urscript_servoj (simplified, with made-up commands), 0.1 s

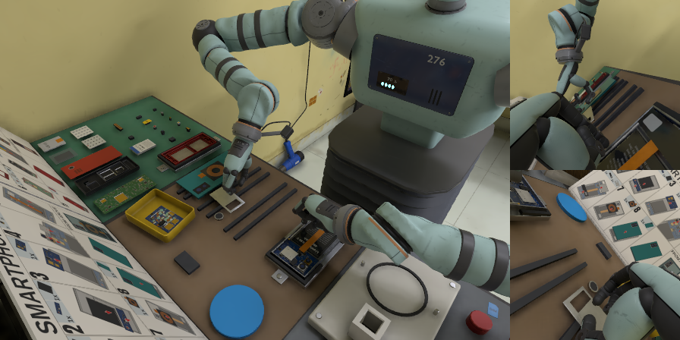R joints 49 74 -57 139 48 -80 97, 439 -198 29, 8 2 -100, 97 21 9, 7, tips 14 26 90, 15 54 92, 5 36 62. L joints 58 46 -59 110 106 -43 -26, 413 -29 34, -6 -40 -91, 0 91 -41, 0, tips 18 -37 67, 15 -40 105, 5 -37 62. Torso joints 162. Base. Camera 804 197 537, -56 -52 -64, -69 73 1
right: servoj([0.8564, 1.2965, -0.9975, 2.4303, 0.8355, -1.4004, 1.6898])
right: rq_move(234)
right: set_thumb([0.014, 0.026, 0.090])
right: set_index([0.015, 0.054, 0.092])
right: set_middle([0.005, 0.036, 0.062])
left: servoj([1.0200, 0.7958, -1.0341, 1.9215, 1.8469, -0.7461, -0.4453])
left: rq_move(255)
left: set_thumb([0.018, -0.037, 0.067])
left: set_index([0.015, -0.040, 0.105])
left: set_middle([0.005, -0.037, 0.062])
set_torso([0.162])
set_base([0.000, 0.000, 0.0000])

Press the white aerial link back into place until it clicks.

right: servoj([0.8559, 1.2966, -0.9975, 2.4297, 0.8348, -1.3991, 1.6892])
right: rq_move(235)
right: set_index([0.014, 0.054, 0.092])
right: set_middle([0.005, 0.036, 0.063])
left: servoj([1.0096, 0.7905, -1.0355, 1.9120, 1.8439, -0.7445, -0.4581])
left: set_index([0.015, -0.040, 0.104])
left: set_middle([0.005, -0.037, 0.063])
set_base([0.000, 0.000, 0.0001])
